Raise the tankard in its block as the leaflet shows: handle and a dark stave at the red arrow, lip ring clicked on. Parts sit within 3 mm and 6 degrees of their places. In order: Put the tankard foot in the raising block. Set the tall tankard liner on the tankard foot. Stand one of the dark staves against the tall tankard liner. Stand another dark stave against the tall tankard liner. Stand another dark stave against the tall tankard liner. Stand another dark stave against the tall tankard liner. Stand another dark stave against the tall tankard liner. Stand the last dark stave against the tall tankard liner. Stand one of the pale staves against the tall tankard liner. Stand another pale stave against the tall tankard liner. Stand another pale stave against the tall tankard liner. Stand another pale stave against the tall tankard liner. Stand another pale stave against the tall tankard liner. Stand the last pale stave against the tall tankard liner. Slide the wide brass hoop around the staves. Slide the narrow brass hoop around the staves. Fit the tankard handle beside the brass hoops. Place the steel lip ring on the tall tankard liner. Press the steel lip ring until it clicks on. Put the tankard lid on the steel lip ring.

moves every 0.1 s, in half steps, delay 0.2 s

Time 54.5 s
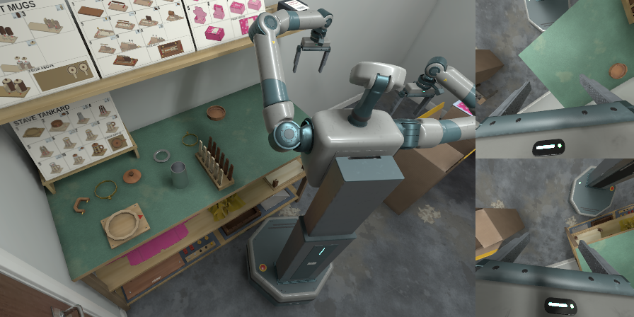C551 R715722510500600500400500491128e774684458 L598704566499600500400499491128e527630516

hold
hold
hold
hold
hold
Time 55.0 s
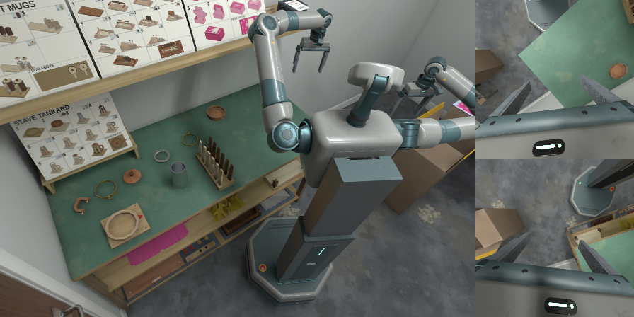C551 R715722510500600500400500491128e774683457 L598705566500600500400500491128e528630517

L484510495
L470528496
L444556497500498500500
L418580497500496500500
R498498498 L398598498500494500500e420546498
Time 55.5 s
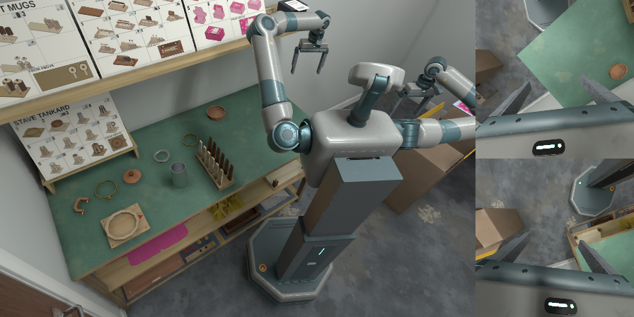C551 R714722510500600500400500490128e774683458 L594709565500600500400500490128e524632517

L388608496500494500500e414550495
L384614494500494500500e415554493
L384616494500494500500e415560491
L384616494500494500500e417564487
L384614496500494500500e421568484
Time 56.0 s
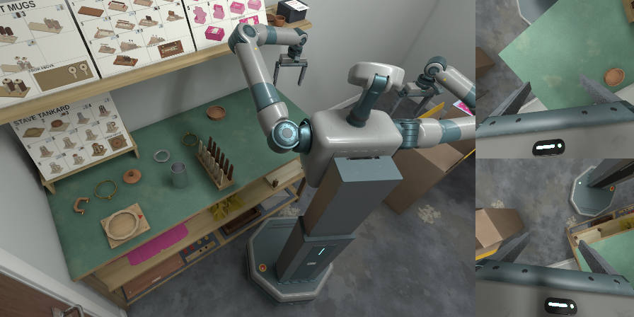C551 R714722510500600500400500490128e774683457 L571732565500600500401500486128e505642515

L384614496e425568482
L384616496500494500500e431570482
L382616495e435570480
L384616494502494500500e433584476
L382614497502494500500e430592470
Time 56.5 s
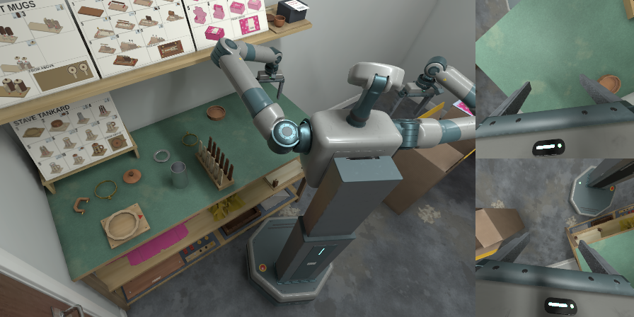C551 R714722510500600500400500491128e774683457 L546758565500600499402500482128e489657511

L382614499502494500500e438596471
L376606507500494502500e450584473
L373600515500494502500e465568478
L366586531502494502500
L362572544502492500500
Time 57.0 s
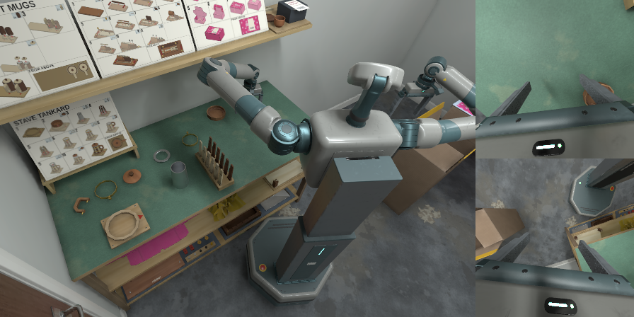C551 R714722510500600500400500491128e774683457 L520782566500600499402500478128e476675505

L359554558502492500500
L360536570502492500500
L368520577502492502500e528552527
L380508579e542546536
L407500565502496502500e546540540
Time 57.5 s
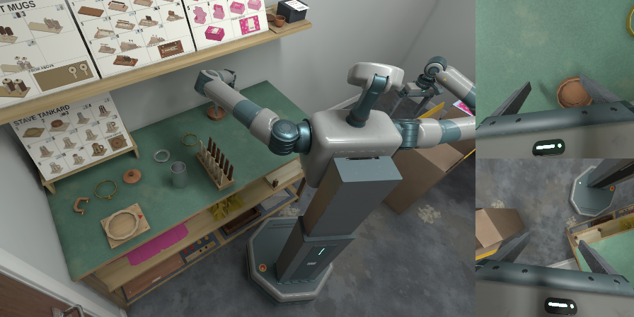C551 R714722510500600500400500491128e774683457 L491794579501600499404501473128e475688504

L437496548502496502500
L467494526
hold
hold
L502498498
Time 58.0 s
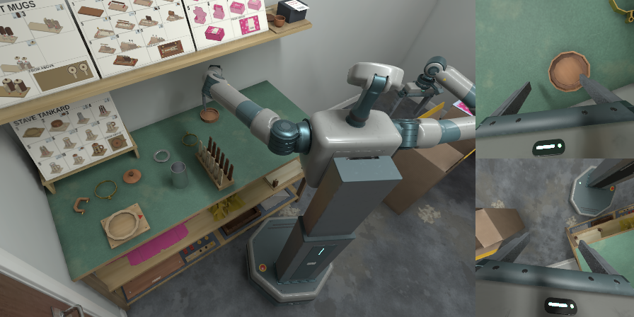C551 R714722510500600500400500490128e774683457 L477794589500600499405500470128e481694510

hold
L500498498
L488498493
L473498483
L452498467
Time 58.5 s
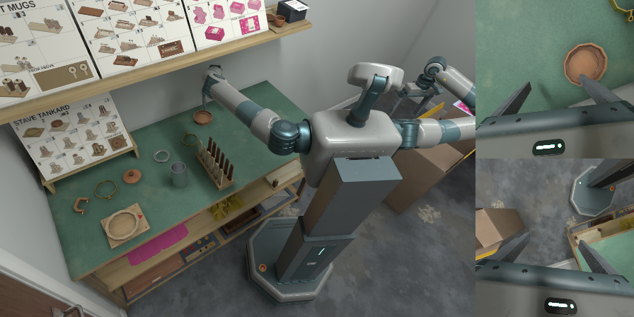C551 R714722510500600500400500491128e774683457 L477794589500600500405500470128e481694510

L435498455
L421496448
L421496450e464498462
L434498458500502500500e472500469
L452498469e483500481
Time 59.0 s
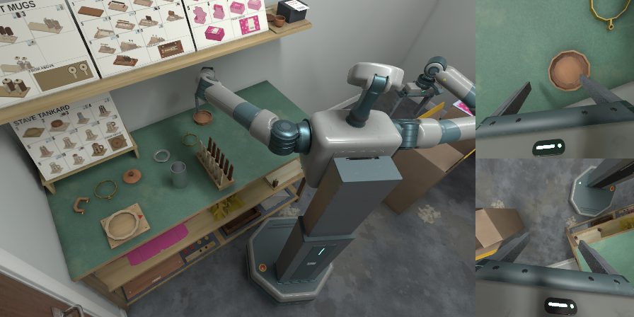C551 R714722510500600500400500491128e774683457 L463794580500600500405500470128e473693502

L473498481e493500490
L489496491500500500500
hold
hold
L500498498
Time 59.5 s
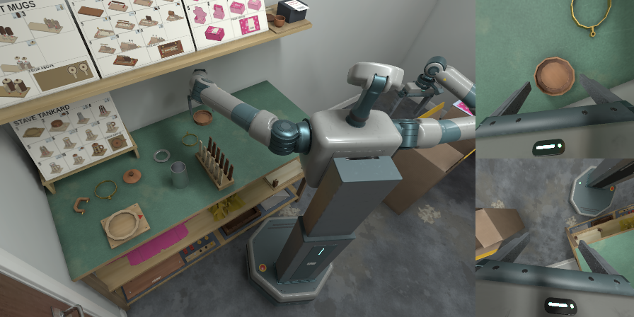C551 R714722510500600500400500491128e774683457 L457794577500600500404500471128e470693499

L500500498
L500510498
L500522496
L500534496
L500540496
L502540498
L502534498
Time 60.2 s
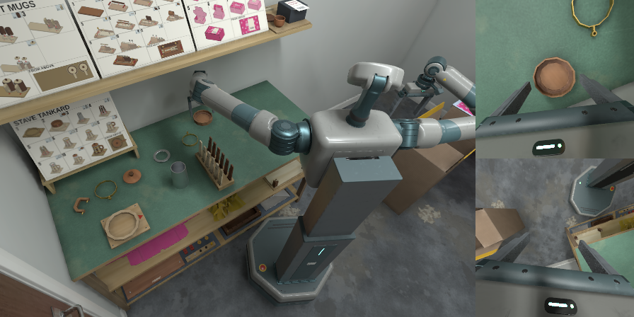C551 R714722510500600500400500490128e774683457 L457798576500600500404500471128e471696500

L502522498
hold
hold
hold
L500498498500500500460
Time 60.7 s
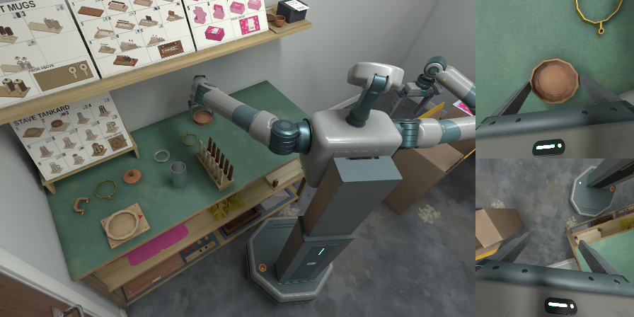C551 R714722510500600500400500491128e774683457 L457804576500600500404500471128e472700501

L500498498500500500460
L500498498500500500460
L500498498502500500490
L500498498500500500490
L500498498500500500490
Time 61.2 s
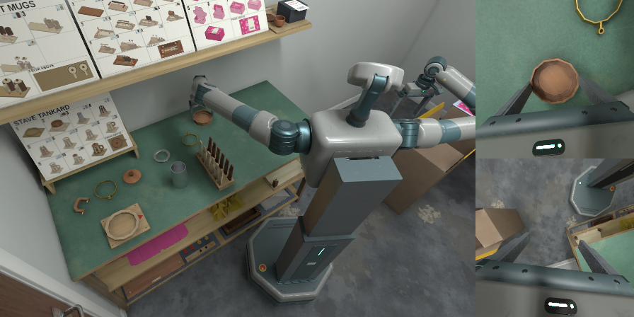C551 R714722510500600500400500490128e774683457 L457804576500600500404500471118e472700501

hold
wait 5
L502496496
hold
hold
hold
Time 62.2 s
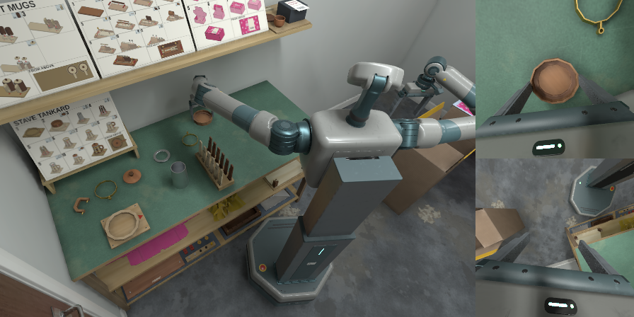C551 R714722510500600500400500490128e774683457 L457804576500600500404500471118e472700500

L498480492
L489464485
L463454454
L437456417500502498500e438456427
L414462385500504498500
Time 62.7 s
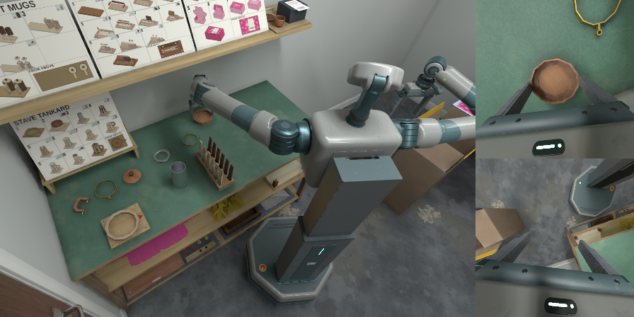C551 R714722510500600500400500490128e774683457 L456801575500600500404500471118e469696497

L403464371500506498500
L398468365
L398470363500504500500
L404472361500504500500e445482375
L410474357500506500500e453486372
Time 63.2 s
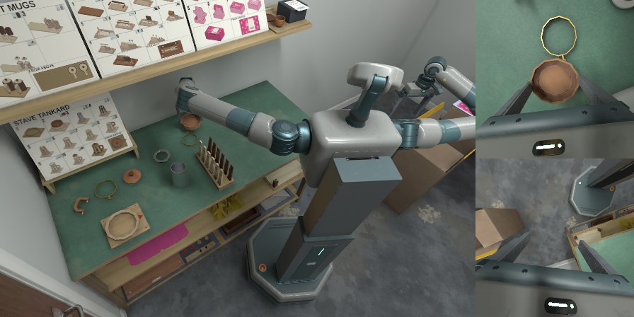C551 R714721510500600500400500491128e774683457 L437793551500600500404500474118e452689472

L418478350e461490370
L423482346498506500500
L431486342498506500500
L439488341
L447492339500504500500
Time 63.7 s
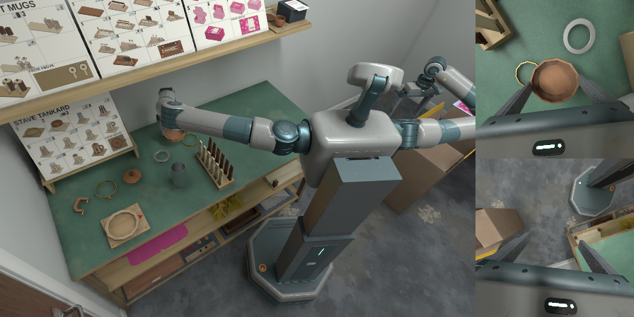C551 R714722510500600500400500491128e774683457 L418788520500600501403500478118e443687442

L453494336500504500500
L457498334500506500500
L457498334500506500500e519522365
L457498334500506500500e525524370
L457500334e529524380
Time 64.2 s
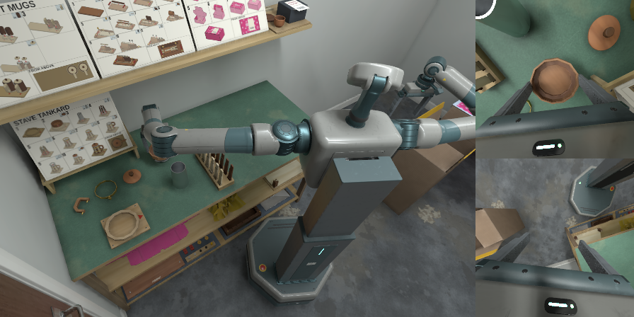C551 R714722510500600500400500491128e774683458 L406787485500600501402500482118e443690411

L459500332498504500500e534520388
L457498332498504500500
L457498332498506500500
L457498334500506500500
L459498334e538508424
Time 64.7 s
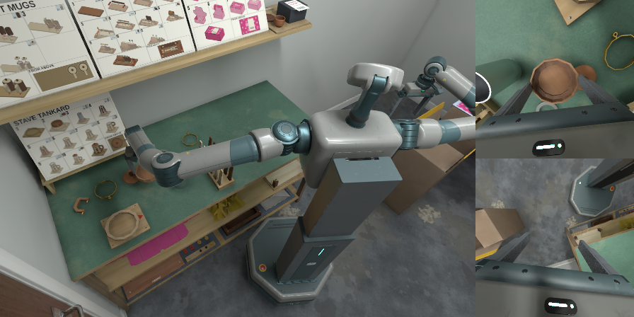C551 R714722510500600500400500491128e774684458 L396788449500600500401501485118e451694386

L457498334500504502500e536510432
L457500334500504502500e531514444
L457502334498506500500e528512458
L461508342498506500500
L464516358
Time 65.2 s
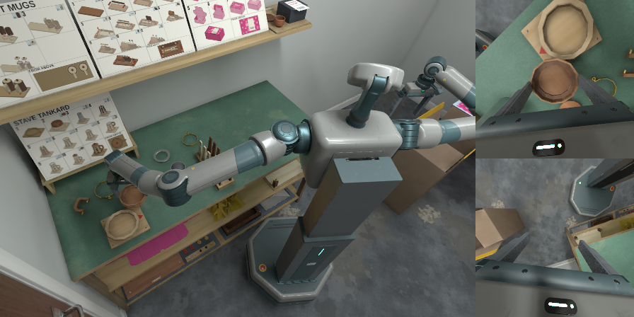C551 R714722510500600500400500490128e774684458 L386788413501600501401501489118e458697372

L474528397
L485534439498502502500
L493526474
hold
hold
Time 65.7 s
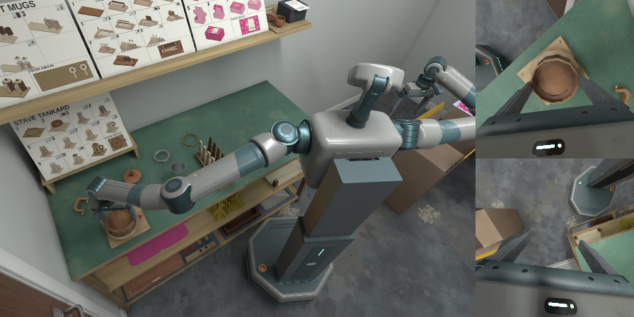C551 R714721509500600500400500491128e774684458 L380793389501600501400501492118e459701371

hold
hold
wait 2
L502498502
hold
hold
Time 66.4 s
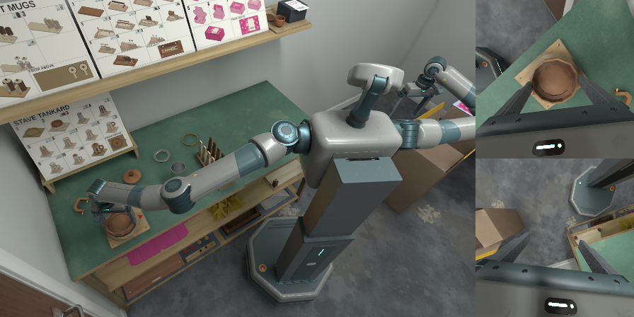C551 R714722510500600500400500490128e774684458 L380794389500600500400500492118e459701372

hold
L502506500
L502516502
L502524502
L500526502
L500524500
